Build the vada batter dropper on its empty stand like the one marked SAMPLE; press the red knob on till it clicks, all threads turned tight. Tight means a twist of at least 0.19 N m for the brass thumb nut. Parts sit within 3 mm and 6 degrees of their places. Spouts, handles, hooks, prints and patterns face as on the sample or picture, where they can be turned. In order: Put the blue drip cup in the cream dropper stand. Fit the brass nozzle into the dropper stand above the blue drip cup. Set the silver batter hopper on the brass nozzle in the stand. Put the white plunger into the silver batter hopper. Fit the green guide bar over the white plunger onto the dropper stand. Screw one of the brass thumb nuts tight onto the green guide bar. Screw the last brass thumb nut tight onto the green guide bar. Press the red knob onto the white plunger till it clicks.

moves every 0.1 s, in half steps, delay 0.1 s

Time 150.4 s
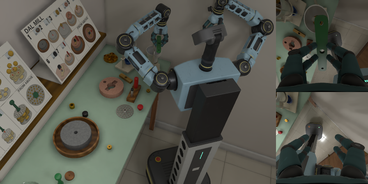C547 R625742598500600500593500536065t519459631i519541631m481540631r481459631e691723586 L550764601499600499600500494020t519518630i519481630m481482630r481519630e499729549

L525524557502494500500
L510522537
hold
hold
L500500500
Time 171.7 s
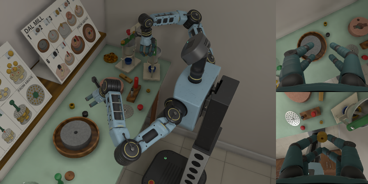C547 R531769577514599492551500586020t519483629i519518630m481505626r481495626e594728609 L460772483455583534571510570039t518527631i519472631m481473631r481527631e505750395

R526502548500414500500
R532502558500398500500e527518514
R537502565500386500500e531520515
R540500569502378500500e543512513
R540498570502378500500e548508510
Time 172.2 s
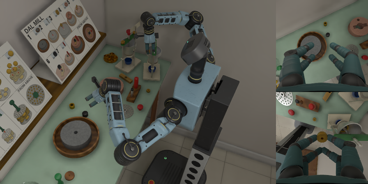C547 R536770588515599502486500599020t519483629i519518630m481505626r481495626e599732611 L460772483455583534571510570039t518527631i519472631m481473631r481527631e505750395

R540498570502380500500e552512510
R539498565500390500500e552516510
R536498559500402500500e548524510
R528504550502422500500
R523510543502442500500
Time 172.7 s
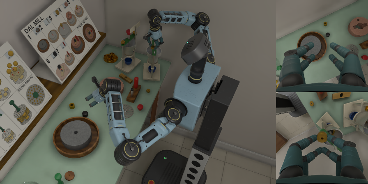C547 R543770600511599511428500570020t519483629i519518630m481505626r481495626e608734613 L460772483455583534571510570039t518527631i519472631m481473631r481527631e505750395

R515510528
R508506515500482500500
hold
hold
hold
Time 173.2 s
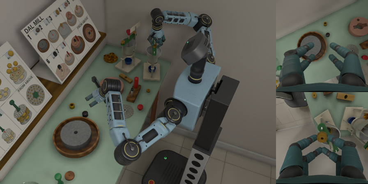C547 R545771605508599513416500554020t519483629i519518630m481505626r481495626e612737614 L460772484455583534571510570039t518527631i519472631m481473631r481527631e505750395

hold
R502514498
R501528496502500502500
R501536496
R504534497
R504528497
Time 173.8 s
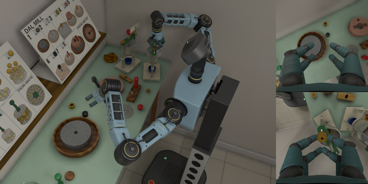C547 R545776604508599514416499553020t519483629i519518630m481505626r481495626e613739614 L460772484455583534571510570039t518527631i519472631m481473631r481527631e505750395

R502524500
R502524500
R502524498
hold
hold
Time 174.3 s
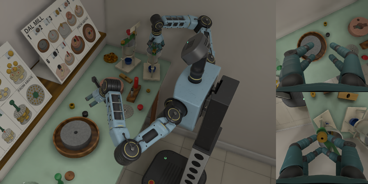C547 R545781604508599514416499554020t519483629i519518630m481505626r481495626e613741615 L460772484455583534571510570039t518527631i519472631m481473631r481527631e505750395

R502502500
hold
hold
R506500497498530500500
R509500492498562500500
R510502488500600500500e489488498
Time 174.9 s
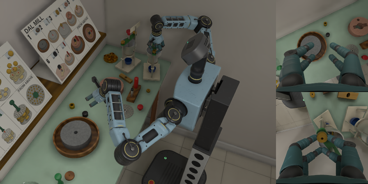C547 R545781604509599512422499563020t519483630i519518630m481505626r481495626e613741615 L460772484455583534571510570039t518527631i519472631m481473631r481527631e505750395

R512500484500628500500
R509500480500646500500
R506500477500656500500
R500500478500660498500e498494498
R496500476500662498500e504496499
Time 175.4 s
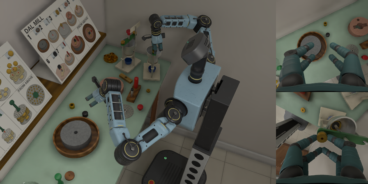C547 R547781600515599500505499600020t518482630i519518630m481505626r481495626e612740615 L460772484455583534571510570039t518527631i519472631m481473631r481527631e505750395

R493500479500662498500e508496499
R489500482498660500500e512502500
R483500484498660500500e516502499
R482500489498660500500e518502499
R481500493500660500500e518502499
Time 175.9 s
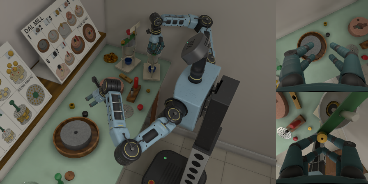C547 R544781597507599486590499543020t518483630i519518630m481505626r481495626e615739615 L460772483455583534571510570039t518527631i519472631m481473631r481527631e505750395

R479500497500662500500e520504499
R480500503498662500500e520504499
R481500507498660500500e520504499
R484500513498660500500e520504499
R486500516498660500500e516500497
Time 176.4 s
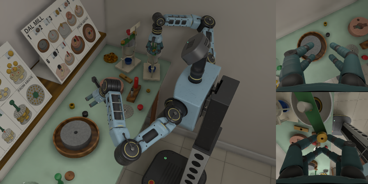C547 R540781597492599487581499441020t518483630i519518630m481505626r481495626e619740614 L460771483455583534571510570039t518527631i519472631m481473631r481527631e505749395

R491500518498660500500
R495500521498662500500
R500500522498660500500
R504500522500660500500
R509500519500660500500e495484497
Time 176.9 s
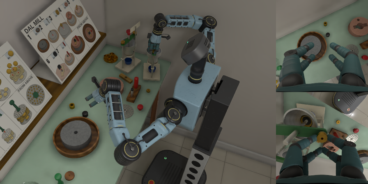C547 R538781601485599499497499400020t518483630i519518630m481505626r481495626e621740614 L460772483455583534571510570039t518527631i519472631m481473631r481527631e505750395

R513500518500658500500e491480495
R514500514500640500500e489480496
R514500510500614500500t500523490i500461475m500476483r500524483e489486498
R511500506500576500500t500508497i500485494m500491495r500509495e492490499
Rt500499500i500501500m500501500r500499500
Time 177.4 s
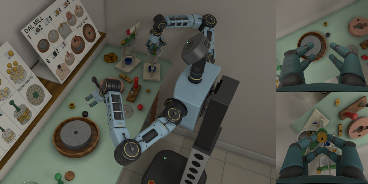C547 R540781604491599512418499443020t518482630i519518630m481505626r481495626e619737613 L460772483455583534571510570039t518527631i519472631m481473631r481527631e505750395

R504500501t500497500i500503500m500503500r500497500
Rt500495500i500505500m500505500r500495500
Rt500493501i500506501m500512503r500488503
Ri500506501m500514504r500486504
Rt500498501i500502501m500513504r500487504
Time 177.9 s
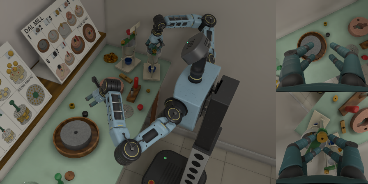C547 R540782605492599513411499454033t518476630i519524631m481513628r481487627e619737613 L460772484455583534571510570039t518527631i519472631m481473631r481527631e505749395

Rm500509502r500491502
R502498498500496502500i500499500r500494501
R499498496500470502500m500503501r500497501
R495498493500440500500r500498501
R492496489500400500500
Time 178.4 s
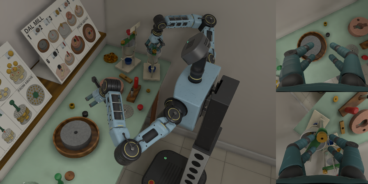C547 R540781604491599513415499447035t518475631i519526631m481524631r481476631e619737613 L460772484455583534571510570039t518527631i519472631m481473631r481527631e505749395

R492496485500370500500m500501500
R493496481500350502500e508512501
R494496479500340502500e506508501
R500498478500336502500e502508502
R504498477502336502500e494502501
